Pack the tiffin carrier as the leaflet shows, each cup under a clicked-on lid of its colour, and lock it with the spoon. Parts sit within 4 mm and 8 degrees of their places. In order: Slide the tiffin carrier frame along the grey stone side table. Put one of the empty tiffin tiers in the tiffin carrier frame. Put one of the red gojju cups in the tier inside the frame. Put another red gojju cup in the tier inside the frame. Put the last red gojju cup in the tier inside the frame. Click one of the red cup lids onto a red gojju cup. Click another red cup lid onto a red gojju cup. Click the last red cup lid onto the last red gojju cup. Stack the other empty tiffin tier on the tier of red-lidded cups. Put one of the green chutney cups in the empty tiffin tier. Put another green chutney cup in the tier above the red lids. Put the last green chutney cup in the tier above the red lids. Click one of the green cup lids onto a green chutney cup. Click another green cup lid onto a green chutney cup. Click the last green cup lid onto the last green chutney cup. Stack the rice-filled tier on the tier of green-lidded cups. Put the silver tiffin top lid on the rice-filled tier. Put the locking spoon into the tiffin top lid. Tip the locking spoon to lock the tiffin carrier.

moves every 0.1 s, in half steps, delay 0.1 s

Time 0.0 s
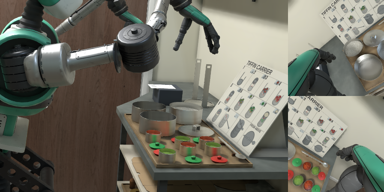C513 R542547621501600501598499519096t515488623i521606624m504606625r487607622l472604602e499541544 L494564713500600499402500482096t515512623i521394624m504394625r487393622l472396602e406567728

hold
B500503497
B500510489
L499500503 B500520479
B501529469
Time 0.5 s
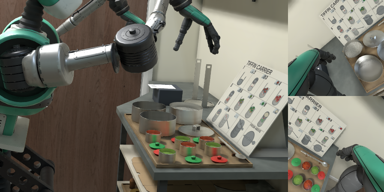C513 R542547620501600501599499517096t515488623i521606624m504606625r487607622l472604602e498541544 L497564713500600500401500484096t515512623i521394624m504394625r487393622l472396602e407567729

B501538460
B502545452
B502550446
B503553442
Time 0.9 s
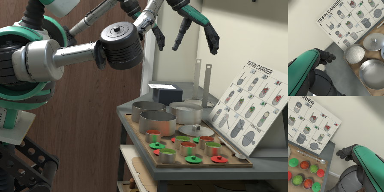C513 R541547620501600501600499504096t515488623i521606624m504606625r487607622l472604602e489541549 L508564718500600499400500497096t515512623i521394624m504394625r487393622l472396602e420567743

B503555441
B503555441
B502553443
B502550447
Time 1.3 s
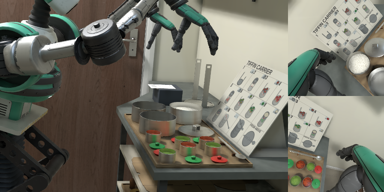C513 R541547619501600500599499487096t515488623i521606624m504606625r487607622l472604602e476541557 L526564721500600499401500514096t515512623i521394624m504394625r487393622l472396602e443567761

B502544453
B501536461
B500527471
B500518481
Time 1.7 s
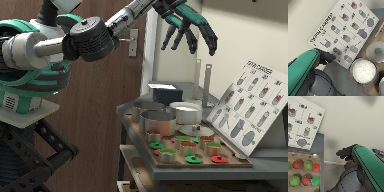C513 R540547618501600500596499474096t515488623i521606624m504606625r487607622l472604602e468541566 L539564721499600499404500527096t515512623i521394624m504394625r487393622l472396602e464567772

B500508491
R497498495
hold
hold
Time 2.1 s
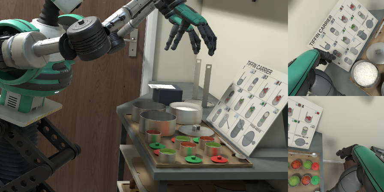C513 R540547617501600500596499471096t515488623i521606624m504606625r487607622l472604602e466541568 L541564721500600499404500530096t515512623i521394624m504394625r487393622l472396602e469567774

hold
hold
hold
hold
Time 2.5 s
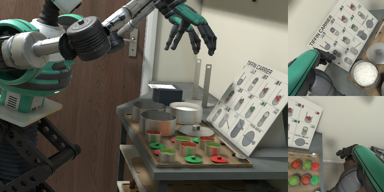C513 R540547617501600500596499471096t515488623i521606624m504606625r487607622l472604602e466541568 L541564721500600499404500530096t515512623i521394624m504394625r487393622l472396602e469567774

R476502481500502500500 L506518515506510494500t500498501i500502501m500502500r500502500l500501501
R451504466e464496447 L514538533510520490500t500493501i500507501m500508500r500508500l500505503
R432506451500504500500e442486429 L519552547514524488500t500489501i500511501m500512500r500512500l500508504
R419506442500506500500e433484425 L519554551517526486500t500488500i500513500m500512500r500512500l500508504
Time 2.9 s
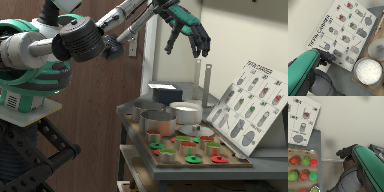C513 R533548612501600500595499470096t515488623i521606624m504606625r487607622l472604602e462541563 L543569726505600504408503538093t515507624i521400626m504399625r488398622l472399604e469574773

R414508436501506502500e422488427 L519558551517528486500t500488500i500511500m500512500r500512500l501508504
R412508437501506502500e422496434 L519556551517528486500t500488500i500511500m500512500r500512500l501507503
R412508437499506503500e422510438 L519554551519528485500t500486500i500512500m500512500r500512500l501510502
R412508437499504503500 L519552551518528483500t500487500i500512500m500512500r500512500l500512501
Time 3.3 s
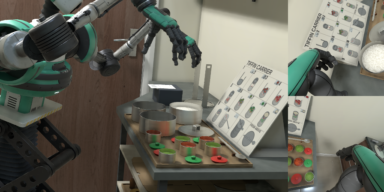C513 R515550599502600500594499466096t515488623i521606624m504606625r487607622l472604602e446539547 L548582737518598513418507557062t515492624i521415626m504415625r488414622l473410609e465591769

R413510439501504502500 L518554549518528483500t500489500i500512500m500512500r500512500l500511500
R415508438501506502500 L517552548517528486500t500491500i500511500m500512500r500512500l499510500
R414508436499506503500 L517552548517528486500t500492500i500505500m500505500r500505500l500510500
R412508437499506503500 L518552549516530484500t500498500i500504500m500505500r500504500l500504500
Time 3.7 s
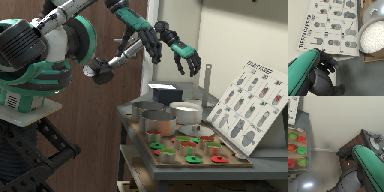C513 R497552585502600500593499462096t515488623i521606624m504606625r487607622l472604602e428544536 L553593748532592520433508574034t515478624i521430626m504429625r488429622l472424609e459600766

R413508439499506503500 L518554549518530483500t500497500m500502500l500504500
R413508439 L519554551519528485500i500503499
R415508438501504502500 L520556553517528486500t501489498i500507499m500503499
R415508438501506502500 L519556554516528484500t500498500i500501500m500501500
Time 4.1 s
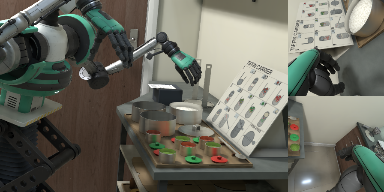C513 R478554572501600500591499459096t515488623i521606624m504606625r487607622l472604602e406550531 L557605759547585523451504587027t515475624i521433625m504432625r488431622l472429610e455605764

R420508444499506503500 L519556554516528484500t500501500i500498500
R431506449499504503500 L519554551517526486500
R446504461501504502500 L517544543514520488500i500498500m500499500
R464504472 L513530532509514491500
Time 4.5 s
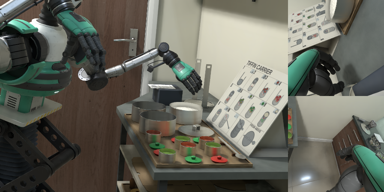C513 R462556560501600500589499455096t515488623i521606624m504606625r487607622l472604602e383556533 L562617771561577521469498595026t515473624i521433625m504433625r488432622l472430610e454606764

R481502486 L507516517
L502504503502502499500
hold
hold
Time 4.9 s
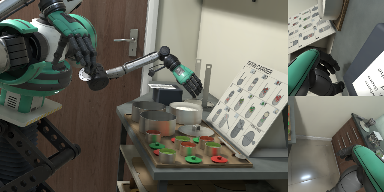C513 R458556557500600500589500455096t515488623i521606624m504606625r487607622l472604602e376559536 L563620773564574520474496596027t515474624i521432625m504432625r488432622l472430610e455606763

L515504503
L533508507
L539508508
L536506507
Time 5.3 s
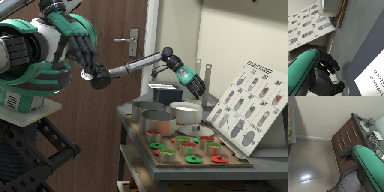C513 R458556557500600500589500454096t515488623i521606624m504606625r487607622l472604602e376559536 L568621774564574520474496596027t515474624i521432625m504432625r488432622l472430610e458605764

L533502507
L529498507t500498500i500502500m500503500r500503500l500503500
L522498506t500496500i500504500m500505500r500505500l500505500
L514500504m500505500r500505500l500505500
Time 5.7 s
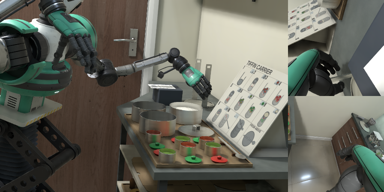C513 R458556557500600500589500455096t515488623i521606624m504606625r487607622l472604602e376559536 L575621776564574520474496596025t515473624i521433625m504434625r488433622l472431610e464601763

L508498502t500496500i500504500m500505500r500505500l500506500
L503498501t500497500i500504500m500505500r500505500l500506500
Lt500497500i500504500m500505500r500505500l500506500
Lt500497500i500504500m500505500r500505500l501506500
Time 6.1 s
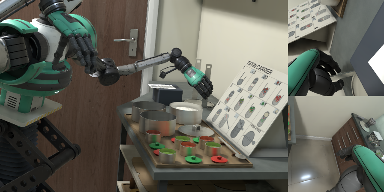C513 R458556557500600500589500455096t515488623i521606624m504606625r487607622l472604602e376559536 L576621776564574520474496596014t515468624i521438625m504440625r488440622l472439610e466600763

Lt500496500i500504500m500505500r500505500l501506500
Li500504500m500505500r500505500l500506500
Lt499496500i500504500m500505500r500505500
Lt499496500i500504500m500500499r500504500
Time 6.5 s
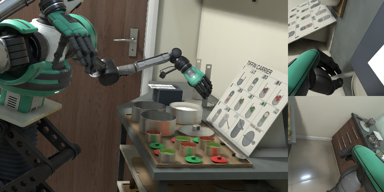C513 R458556557500600500589500454096t515488623i521606624m504606625r487607622l472604602e376559536 L576621776564574520474496596005t516465624i521443625m504445626r487446622l472446610e466600763

Lt500496500i500505500
Lt500496500i500505500m500499499r500500499
Lt500498499i500501499m500502499r500502499l500502500
Lt501493497i500503498m500503499
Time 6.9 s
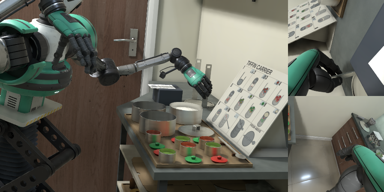C513 R458556557500600500589500454096t515488623i521606624m504606625r487607622l472604602e376559536 L576621776564574520474496596001t515461625i521446626m504445625r487447622l472447610e466600763

L502500492500502500500t501488496i499506497m500505499r501503499
L505500476500504500500t502487495i499508497r501503499
L508500461500508500500i499506497
L511500455500510500500i500505498
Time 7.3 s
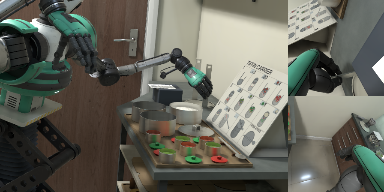C513 R458556558500600500589500455096t515488623i521606624m504606625r487607622l472604602e376559536 L577621773564574519476496597000t515461624i521448625m504447625r488448622l472449610e467600763

L511500455500510500500t501486495
L510500456500508500500t500491497i500503499m500501499
L510500456500508500500
L511500457500508500500i499505498
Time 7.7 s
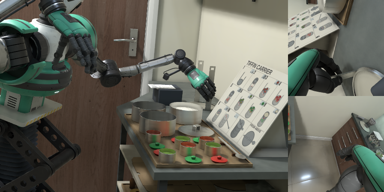C513 R458556558500600500589500455096t515488623i521606624m504606625r487607622l472604602e376559536 L579621764566574515482496598000t515461624i521447625m504447625r488449622l472449610e468601761

L511500457498510501500t501489496
L511500457498510501500t501487495i500506497m501502499
L511500457500508500500
L511500457500508500500
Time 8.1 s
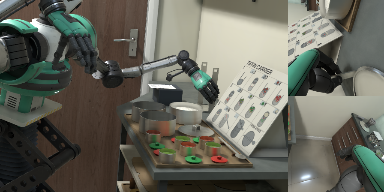C513 R458556557500600500589500455096t515488623i521606624m504606625r487607622l472604602e376559536 L582621754566574510489496599000t515460624i521446625m504447625r488449621l472449610e471601759

L510500460500508500500i499507498m500502499
L509500463500508500500
L507500471499506498500t500494498i500504499m500501500
Lt501500500i501500499m501500500
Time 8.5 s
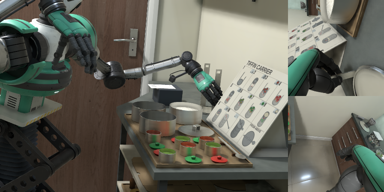C513 R458556558500600500589500455096t515488623i521606624m504606625r487607622l472604602e376559536 L583621746566574507495496600000t515461624i521446625m504448624r488450621l472449610e474602757

Lt500501500i501499499m500499500r500499500l500499500
Lt500501500i500498500m500498500r500497500l500498500
Lt500501500i500497500m500497500r500496500l500497500
Lt500502500i500497500m500496500r500496500l500496500
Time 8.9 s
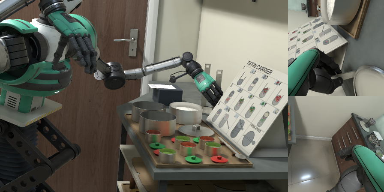C513 R458556557500600500589500454096t515488623i521606624m504606625r487607622l472604602e376559536 L584621745567574506495496600003t516463624i522445625m505446625r488448621l472448610e474602756

Lt500508499i500493500m500491500r500489500l500489500
Lt499508500i500493501m499491501l500490500
Lt499505500r500491500l500493500
Ll501494500
